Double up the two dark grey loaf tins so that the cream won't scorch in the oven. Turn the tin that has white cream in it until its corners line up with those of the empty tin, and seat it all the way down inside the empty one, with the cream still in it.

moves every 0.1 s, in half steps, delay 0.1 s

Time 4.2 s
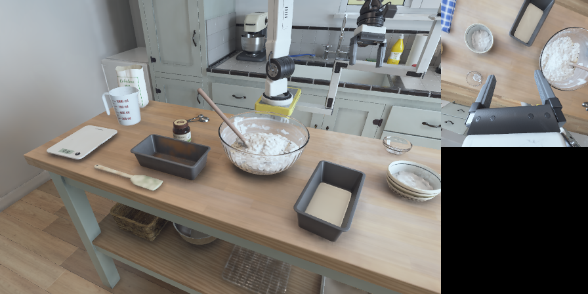C533 R602550435490587452401489499068

hold
R501504494
R498512486501504503500
R496522471500508504500
R497532456498510508500
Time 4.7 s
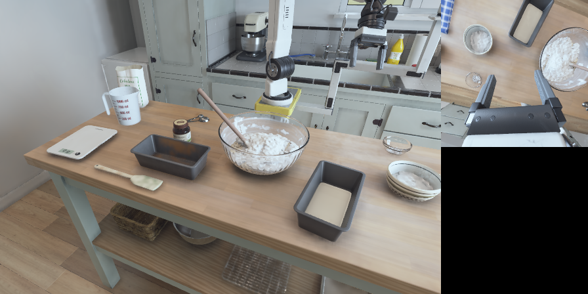C533 R602551433489587452401487501068

R496544440499514511500
R496554428501516512500
R495560421500518513500
R493562420499520515492
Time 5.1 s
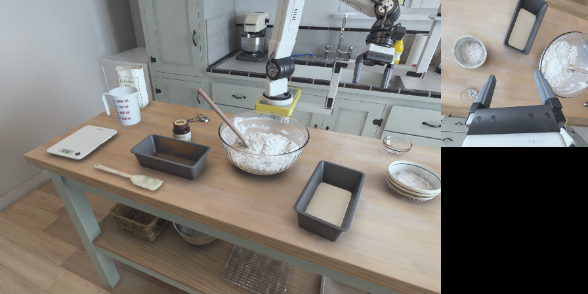C533 R601561419477586454403480511068

R493564420499520515500
R490564421498518513492
R492564422498518513500
R491564424500518513494
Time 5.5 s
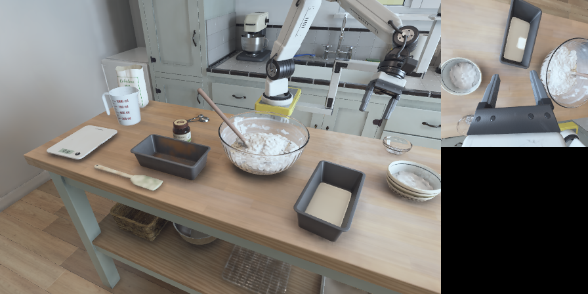C533 R599575403462582458408470525053

R490566426500518513500
R487568427499518515500
R487568428499520515500
R485570432500520513500
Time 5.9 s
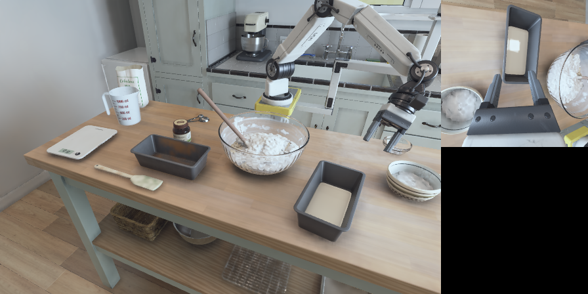C533 R597589387448578464416461537047

R484568443498516513500
R482562455499514511497
R484548470498510508500
R487534482500508504500
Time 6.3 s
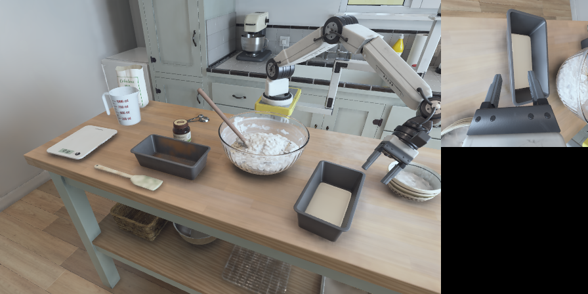C533 R594603375437573471425454547044

R493518492499504502500
R496508498
hold
hold
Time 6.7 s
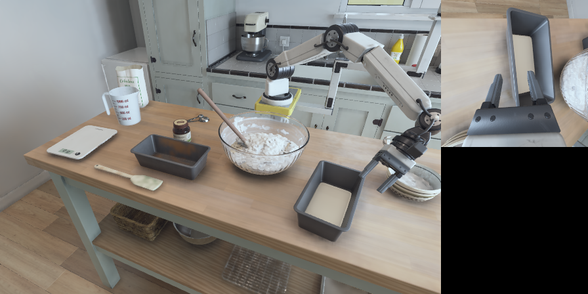C533 R592606374436571472427453549044

hold
hold
R495506497
R487514494
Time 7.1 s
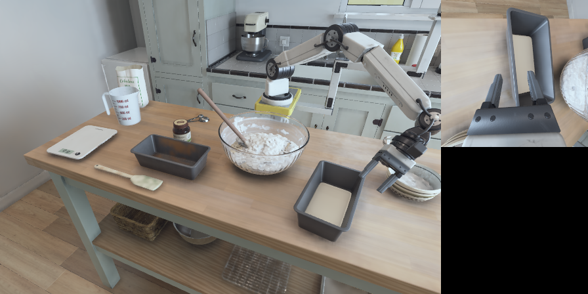C533 R592606374436571472427453549044

R477526488
R469536487
R465540485
R465540485
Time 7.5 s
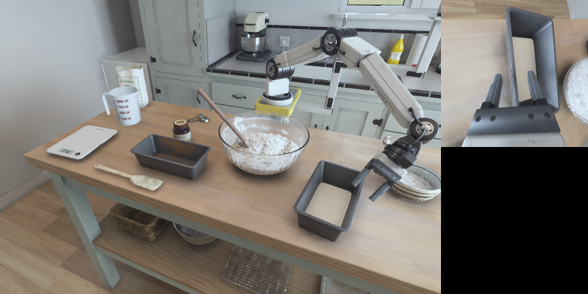C533 R587612371436571472427453549044

R470532487
R479522492
R489510495
hold
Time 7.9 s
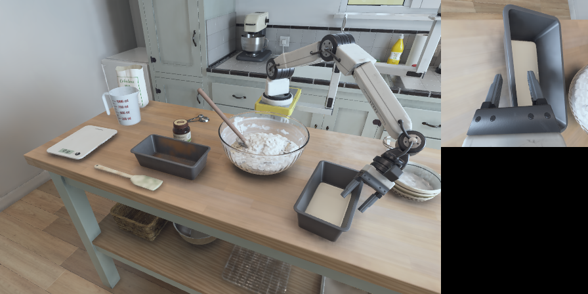C533 R581618369436571472427453549044

hold
R502500501500500500460
R502500501500500500460
R500500500500500500460
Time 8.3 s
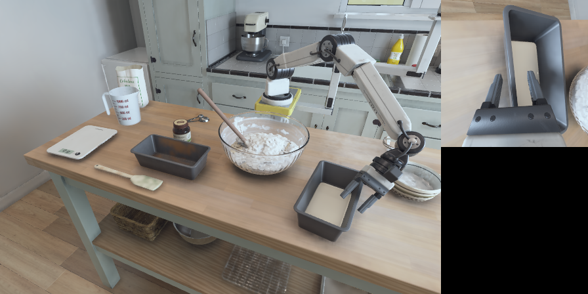C533 R581618369436571472427453549033

R500500500500500500478
hold
hold
hold
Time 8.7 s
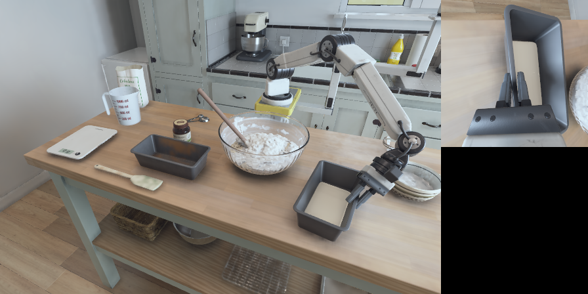C533 R581619369436571472427453549010

hold
R500486500
R500472500
R500450500
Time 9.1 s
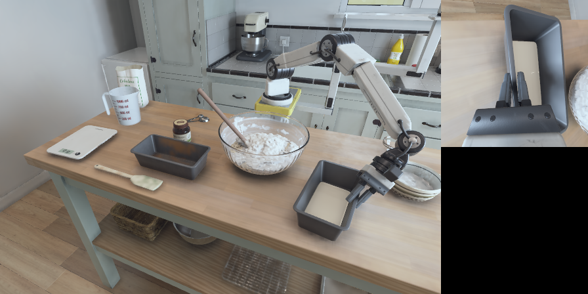C533 R581617369436572472426454549011

R500440500
R500442500
R500458500503500504500
R500476500
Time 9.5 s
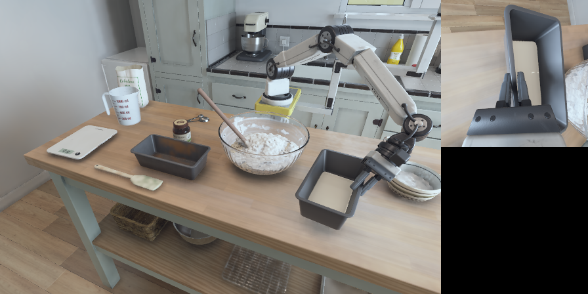C533 R581606369436572472426454549010

R502490501501500503500
hold
hold
R500498500
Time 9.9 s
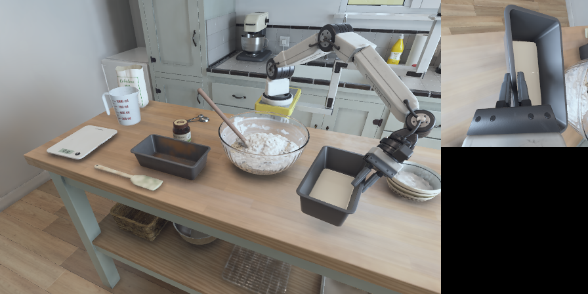C533 R581605369436571472427453549010

hold
hold
hold
hold
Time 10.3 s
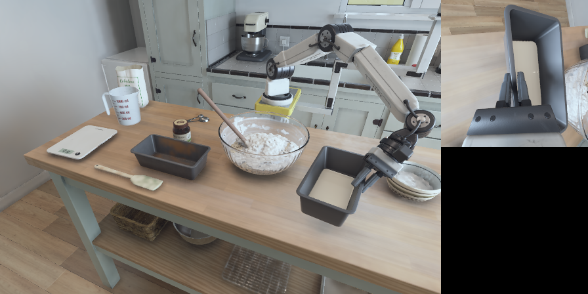C533 R581605369436571472427453549010

hold
hold
hold
R499486502
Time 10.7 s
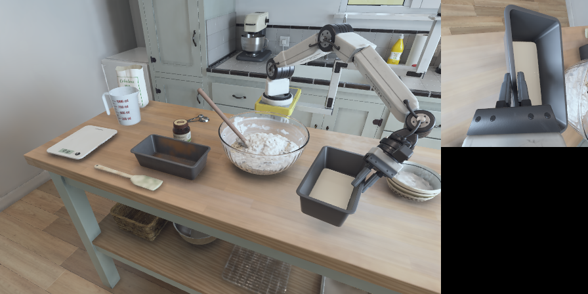C533 R581605369436571472427453549010

R499472502
R499452502501500503500
R495436502501502503500
R481418506501506503500
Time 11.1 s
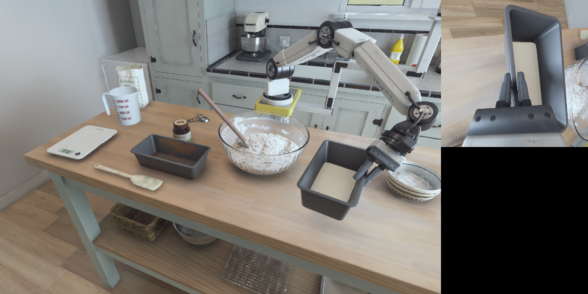C533 R581598369435571473427453549011

R463410511501510503500
R439416519501518503500
R420430525501524503500
R406450531501528503500
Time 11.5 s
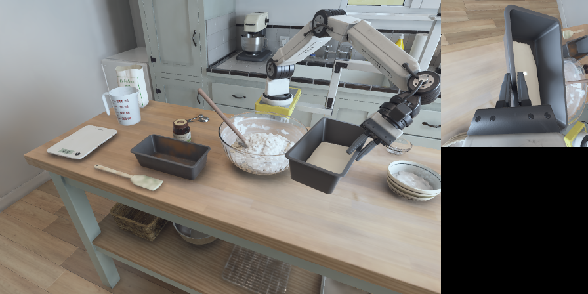C533 R571581372433571479433452556011

R398466534502532501500
R393482536502534501500
R392490538501532503500
R394496538501532503500
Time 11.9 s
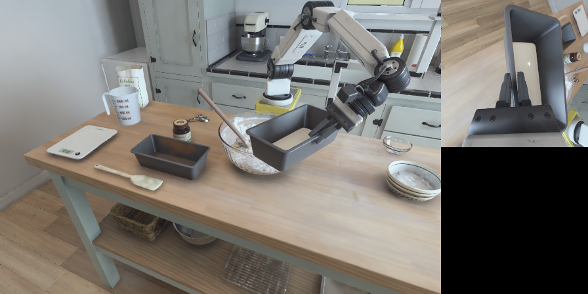C533 R549575379430571496447452570010

R394496538502532501500
R395498539502532501500
R395496539502532501500
R395496539502530501500
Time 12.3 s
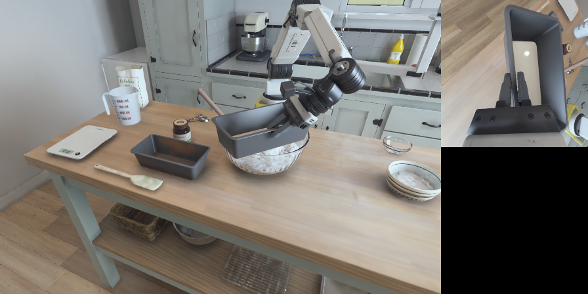C533 R527575387430571512465452581010

R395498539502530501500
R396498542502532501500
R396498542502532501500
R398498543502530501500
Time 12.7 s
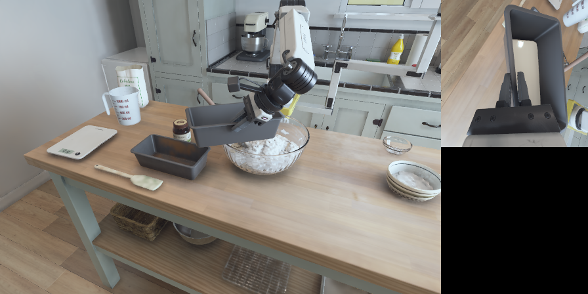C533 R504575396435571528485453587010

R398498543502530501500
R399496541502530501500
R400498544502530501500
R400500544502530501500
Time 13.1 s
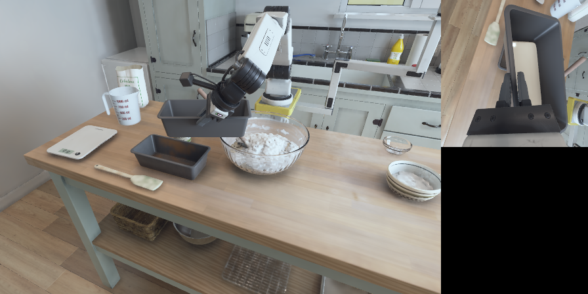C533 R482575405443571541505453588010

R399504546502530501500
R403514546502530501500
R408526546502528501500
R419546538503524499500
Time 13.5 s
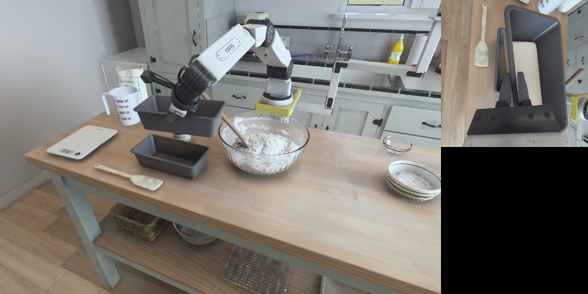C533 R461577414453571553525453585010

R433562531503520499500
R458568521503512499500
R478564513502506501500
R493548505
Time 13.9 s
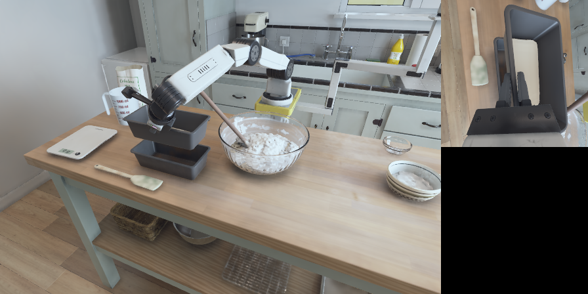C533 R449590420460571559535452581010

R496530503503502499500
R500514500
hold
R502496501501500498500
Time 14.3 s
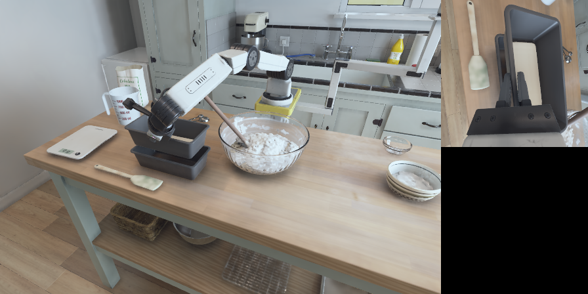C533 R448597421461570559536452580011

R502496501
hold
R500500500
R500508500
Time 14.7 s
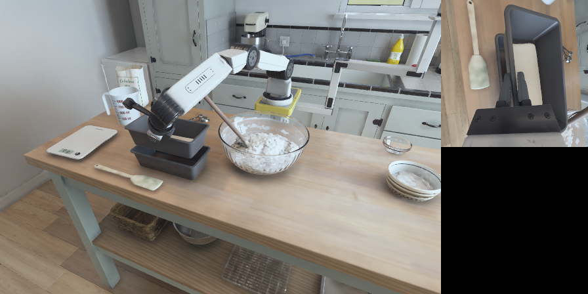C533 R448597421461571559536452580011

R502518501502500496500
R502536501
R501548503
R501548503500500500500
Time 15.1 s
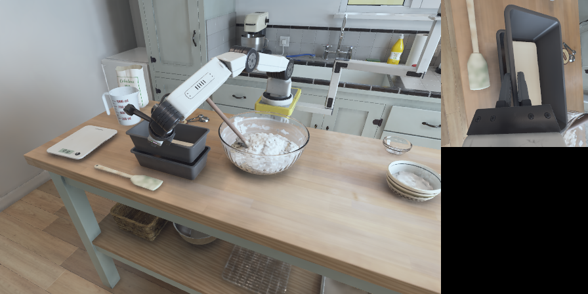C533 R448603421462571559535452580010

R502538501496500503500
R502528501
R502518501500500500500
R502508501500500500500
